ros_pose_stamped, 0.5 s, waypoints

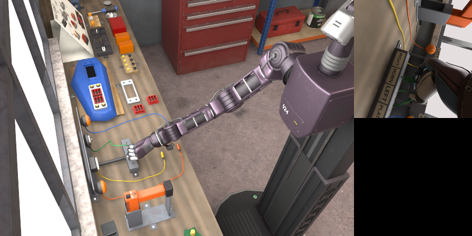R 614 -262 901, 68 -56 -47, 67 74 8, 1, tips 13 29 89, 15 48 91, 6 38 53, -9 36 47, -18 35 43. Base. Camera 728 550 2039, -24 -61 -75, -94 33 3
pose: {position: {x: 0.6140, y: -0.2616, z: 0.9008}, orientation: {x: 0.328, y: 0.794, z: -0.151, w: 0.490}}
gripper: {position: 0.0012}
thumb: {thumb_x: 0.0132, thumb_y: 0.0288, thumb_z: 0.0895}
index: {index_x: 0.0155, index_y: 0.0476, index_z: 0.0909}
middle: {middle_x: 0.0056, middle_y: 0.0376, middle_z: 0.0529}
ring: {ring_x: -0.0088, ring_y: 0.0361, ring_z: 0.0474}
little: {little_x: -0.0183, little_y: 0.0346, little_z: 0.0432}
base: {forward: 0.0000, left: 0.0000, turn_left: 0.000}

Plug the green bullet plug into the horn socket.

pose: {position: {x: 0.6116, y: -0.2653, z: 0.8872}, orientation: {x: 0.332, y: 0.793, z: -0.144, w: 0.490}}
gripper: {position: 0.0000}
thumb: {thumb_x: 0.0170, thumb_y: 0.0462, thumb_z: 0.0795}
index: {index_x: 0.0196, index_y: 0.0299, index_z: 0.0791}
middle: {middle_x: 0.0056, middle_y: 0.0376, middle_z: 0.0528}
ring: {ring_x: -0.0090, ring_y: 0.0364, ring_z: 0.0473}
little: {little_x: -0.0180, little_y: 0.0346, little_z: 0.0432}
base: {forward: 0.0000, left: -0.0002, turn_left: 0.000}
